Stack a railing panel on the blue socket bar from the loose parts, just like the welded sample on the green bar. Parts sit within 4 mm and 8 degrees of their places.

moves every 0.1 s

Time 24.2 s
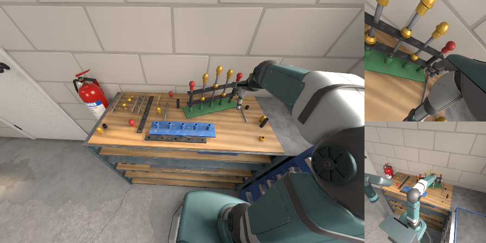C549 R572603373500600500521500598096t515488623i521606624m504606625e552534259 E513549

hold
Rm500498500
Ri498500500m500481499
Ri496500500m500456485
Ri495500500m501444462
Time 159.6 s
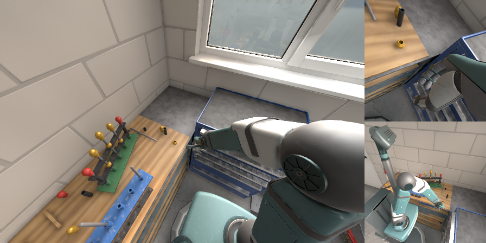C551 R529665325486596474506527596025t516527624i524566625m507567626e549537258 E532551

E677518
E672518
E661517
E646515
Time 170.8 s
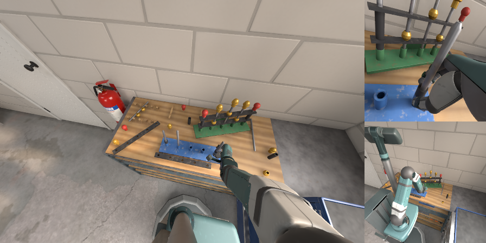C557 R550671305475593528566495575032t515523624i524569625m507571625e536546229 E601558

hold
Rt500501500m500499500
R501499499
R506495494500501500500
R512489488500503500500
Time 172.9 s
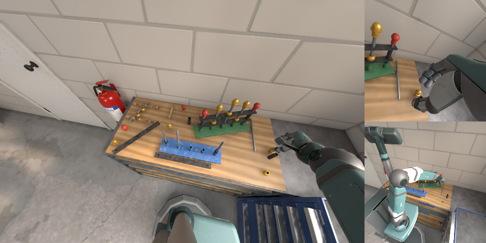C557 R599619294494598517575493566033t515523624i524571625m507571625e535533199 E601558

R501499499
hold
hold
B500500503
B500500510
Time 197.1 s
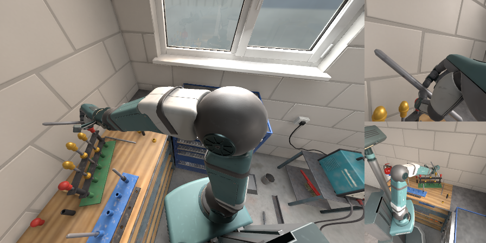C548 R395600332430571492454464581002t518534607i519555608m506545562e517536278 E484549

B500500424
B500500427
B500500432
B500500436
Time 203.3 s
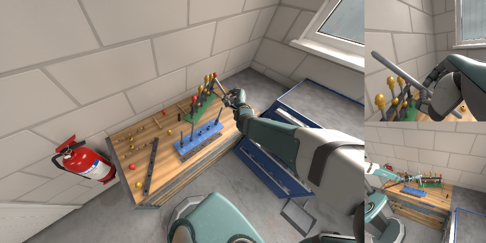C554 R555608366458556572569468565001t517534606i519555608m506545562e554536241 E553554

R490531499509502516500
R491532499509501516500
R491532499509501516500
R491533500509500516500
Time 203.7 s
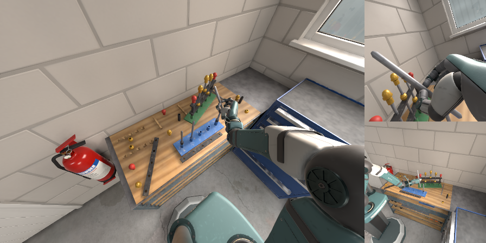C554 R550622365448533579578478559001t517534606i519555608m506545562e554543255 E553554

R491534500509500516500
R492536500508499516500
R493536500507499515500
R495533499506499512500
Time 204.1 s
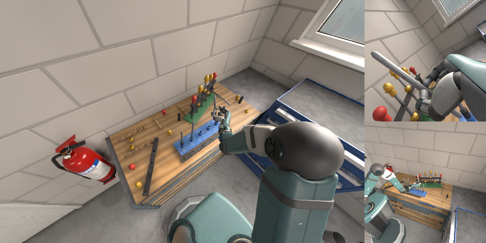C554 R547635366443513581581489558001t516534606i519555608m506545562e553555272 E553554

R497529499505499509500
R499522500503500505500t500503498i502491493
R500516500501500502500
R500508500
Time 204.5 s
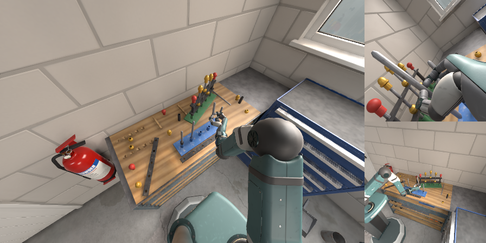C554 R546646365442502581581494558001t516534606i519555608m506545562e553565281 E553554

R500503499
hold
hold
R500499499498500503500
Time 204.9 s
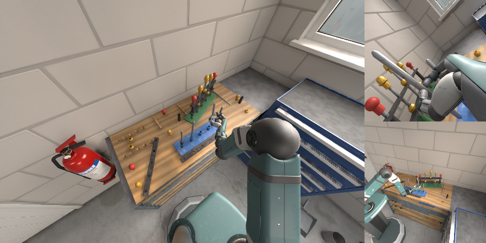C554 R546647365442502581581495558001t517534606i519555608m506545562e553566282 E553554

R499499499497500507500
R498498499497500508500
R499499499497500507500
R499499499498500504500
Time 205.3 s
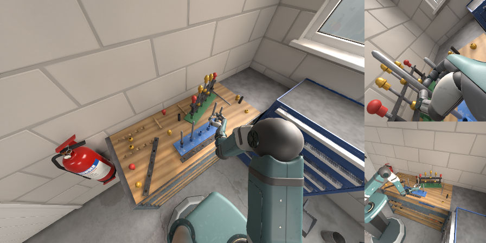C554 R546647365441499581581506559001t517534606i519555608m506545562e552564280 E553554

R500499499
hold
hold
R500505500
R500511501
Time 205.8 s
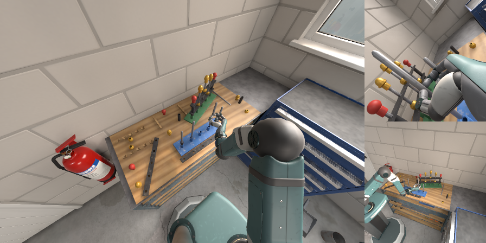C554 R546647365441499581581506559001t517534606i519555608m506545562e552564281 E553554

R500514501
R500513500
R500516499
R500520499
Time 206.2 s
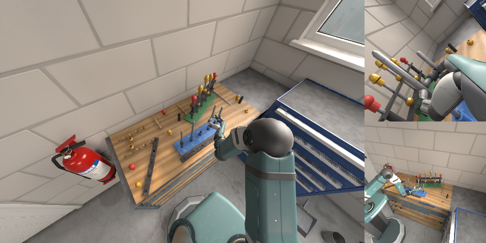C554 R545654365441499581581506559001t517534606i519555608m506545562e552569284 E553554

R500519500
R500514500
R500507499
hold
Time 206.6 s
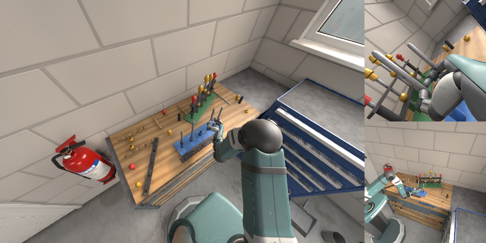C554 R545660365441499581581506559001t517534606i519555608m506545562e552575288 E553554

hold
Rt500502499i501495497
Rt499500500i500499500
Rt500498500i500502500
Rt500495500i500504499
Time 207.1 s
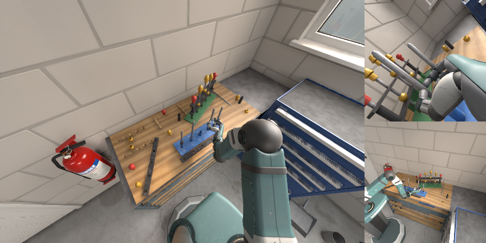C554 R545660365441499581581506559002t517533607i518556609m506545562e552575288 E553554

Rt500492499i499512499m500499503
Rt500492500m500499506
Rt501497500i499507500m500500507
Rt501501500m500500506
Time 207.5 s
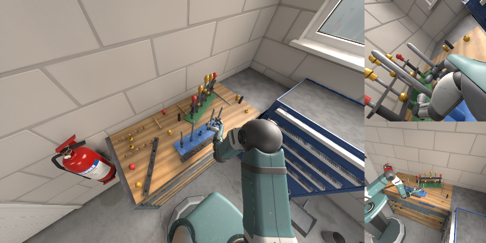C554 R545660365441499581581506559015t517525606i518566608m506544566e552575288 E553554

R502500497m500500505
R506500492500501500500t500501500m500499505
R510500485500502500500
R513500480500503501500
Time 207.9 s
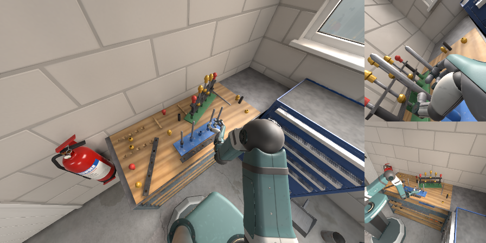C554 R547660363442499581581506558013t517527606i517567608m506544573e554574287 E553554

R513500480500503501500
R510500484500502500500
R506500490
hold
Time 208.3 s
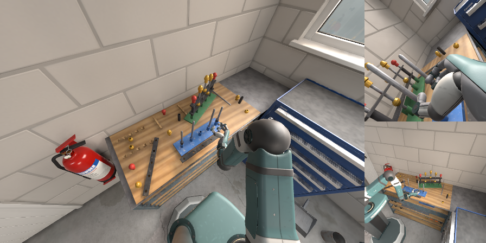C554 R552660356445500583583507555013t517527606i517567608m506544574e556573287 E553554

R501500499
hold
R500500500500500500500
Rt504502501i499503502m500500501
Rt525514503i499521509m499499515
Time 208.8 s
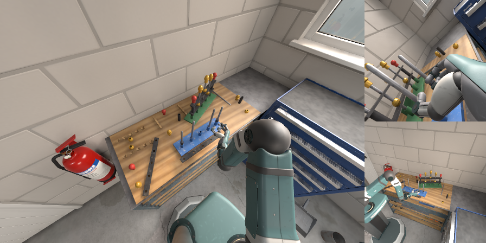C554 R552660355445499584583507555013t519528607i517569609m506543575e556573287 E553554

Rt543533496i500548507m497529545
Rt545550482i506563494m497581545
Rt524558469i508550486m499603516
Rt498551467i508527485m501581488
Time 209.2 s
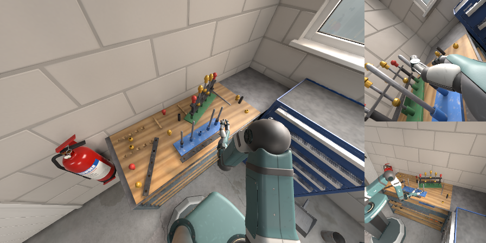C554 R552660355445499584583507555035t570582588i522634606m503629621e556573287 E553554

Rt487531479i506509492m501536481
Rt490512492i502500501m500508493
Rt496494506i495478517m499480512
Rt495479513i491444527m499432515
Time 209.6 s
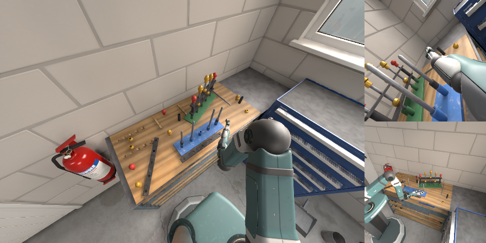C554 R552660355445499584583507555023t558602575i524634607m504644611e556573287 E553554

Rt485465513i492421520m501403483
Rt472456503i497432507m503420456
Rt471463496m502461453
Rt479473496
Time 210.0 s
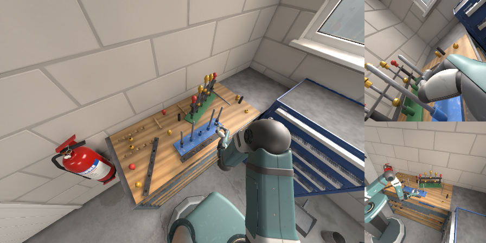C554 R552660355445499584583507555000t530554585i517552626m506544579e556573287 E553554

Rt490488496m501499492
Rt494496496i500496499m500500497
R500496500t497498497i500498500
R500488499i500498500
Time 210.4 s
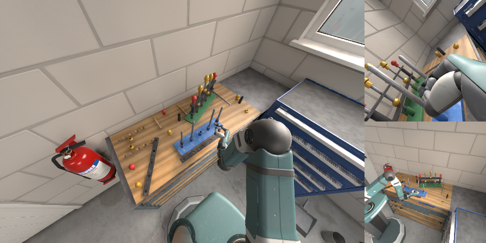C554 R552659355445499584583507555000t522545581i517549625m506544575e556573286 E553554

R498486498499500498500
R495490496497499494500i500499500
R492496494494498490500
R488500491491497487500
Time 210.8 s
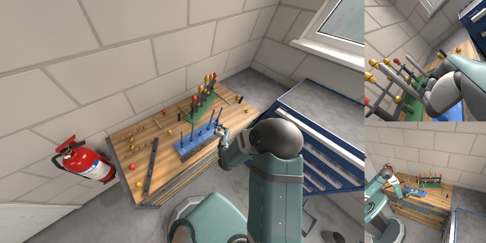C554 R550656353444508583583502556000t521545581i517548625m506544575e555566282 E553554

R487502490490496485500
R487503490490495484500
R488503491490495484500
R490503492490494484500
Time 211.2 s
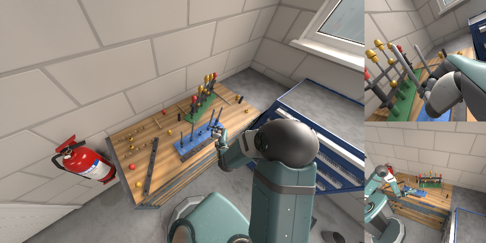C554 R545658349444535575578491562000t521545581i517548625m506544575e553559276 E553554

R491503493489494484500
R491504494489494485500
R492504494489493485500
R493504494490493485500
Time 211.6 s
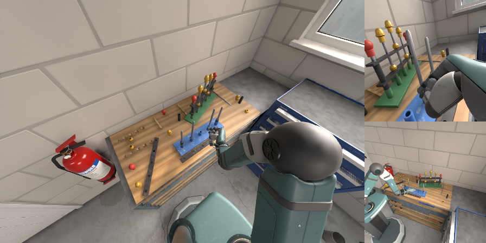C554 R542661346448558563569485571000t521545581i517548625m506544575e551553270 E553554

R494504494490492485500
R494504495489492485500
R494504495489491486500
R494504495490491486500
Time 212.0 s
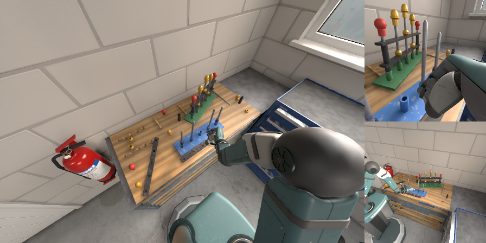C554 R540663343456576547556483581000t521545581i517548625m506544575e550548264 E553554

R494504495490490487500
R494504496490490487500
R495504496490489487500
R495505496490489487500
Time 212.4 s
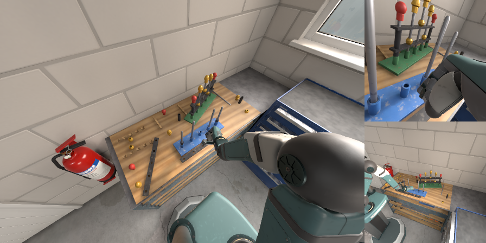C554 R538666340464588531542485590000t521545581i517548625m506544575e550545260 E553554

R494505496490488488500
R494505495490488488500
R495505495490488489500
R495506495490488489500
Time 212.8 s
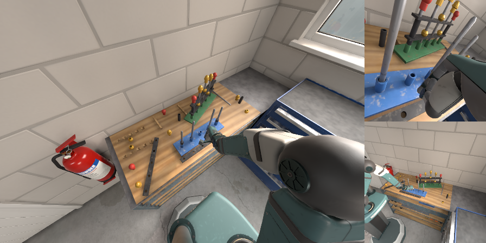C554 R537668338477596513523492597000t521545581i517548625m506544575e548544258 E553554

R495507495490487489500
R495508495490486490500
R496508495490487491500
R496508494490487491500
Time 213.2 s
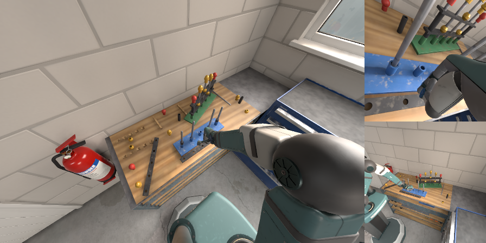C554 R535672335492600494502506600000t521545581i517548625m506544575e547545259 E553554

R497509494491488492500
R497509496493490494500
R498511497496493496500
R499514499
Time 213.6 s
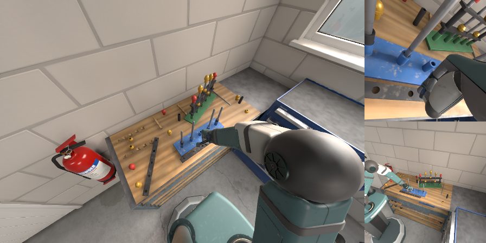C554 R535677333502599485489515598000t521545581i517548625m506544575e546547262 E553554

R499513500
hold
R500501500500500500500
hold
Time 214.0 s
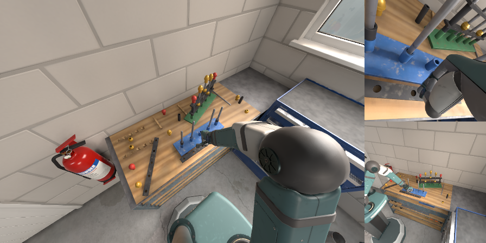C554 R535679333502599485489515598000t521545581i517548625m506544575e546549265 E553554

hold
R500508500
R500516499
R500518499
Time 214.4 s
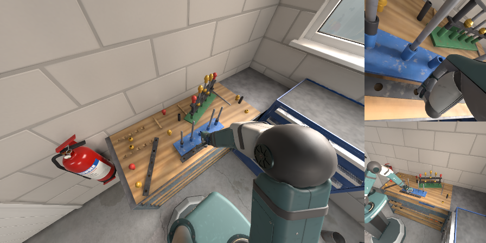C554 R535684332502599485489515598000t521545581i517548625m506544575e546551267 E553554

R500514500
R500508500
R500503500
hold
hold
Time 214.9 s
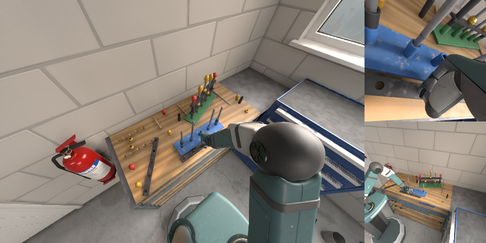C554 R535686333502599485489515598000t521545581i518545624m506544575e545553270 E553554

R497501498
R493501495499499500500i499503501
R488501492499497500500i499504501
R483502488500496500500
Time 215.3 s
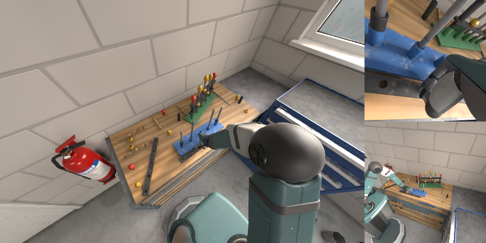C554 R532686331502599485487516598000t521545581i517548625m506544575e544552269 E553554

R479503485500495500500
R476504482499494500500
R473505480498493500500
R471506478498493500500i501496499
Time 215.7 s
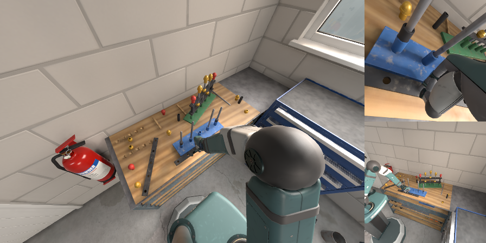C554 R523685325503599486479515597000t521545581i516553626m506544575e540551266 E553554

R472506478499493500500i501495499
R473507478499493500500
R472507478498493500500i501495498
R471507477498493500500
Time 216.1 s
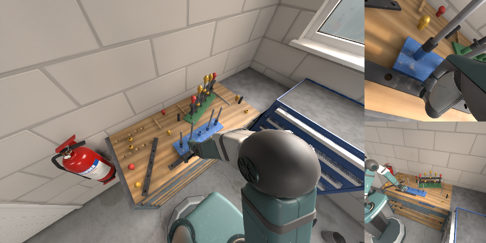C554 R516685320505599487471514595000t521545581i516552626m506544575e536550264 E553554

R471506477498493500500i501494498
R471505478498493500500i501495498
R473505479498492500500
R473504479499492500500
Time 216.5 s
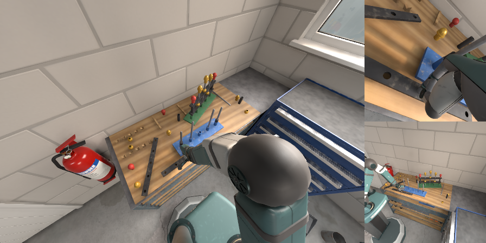C554 R505686312507599486460515590000t521544580i518545624m506544575e531549261 E553554

R474504479499493500500i500498499
R476503481499493500500i500498499
R480503484499494500500i500501500
R484502487499496500500
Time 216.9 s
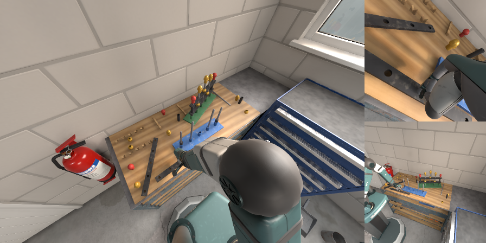C554 R498686306508599487453516587000t521544580i518544623m506544575e527549259 E553554

R491495492i500503501
R497487497500500500500
R500481499i500500501
R501482499i499502501
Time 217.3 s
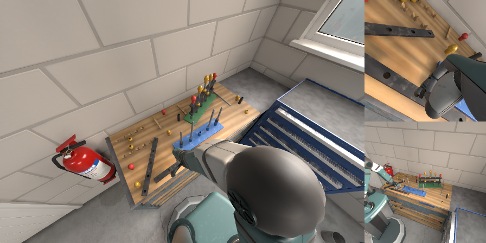C554 R496680305508599486452516586000t521544581i518545624m506544575e528546255 E553554

R500489499
Ri499502501
hold
hold
Rt500500502i500503501
